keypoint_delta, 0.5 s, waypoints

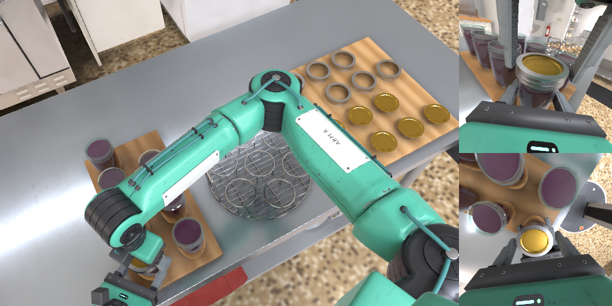R -193 769 223, 0 100 0, 89 0 -45, 82. L -190 830 235, 35 24 91, 93 0 -36, 65. Base. Camera 882, -2 86 52, 100 2 0

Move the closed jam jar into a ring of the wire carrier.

R500500501504501476496501521 L500501500485500506514499495 B500500500
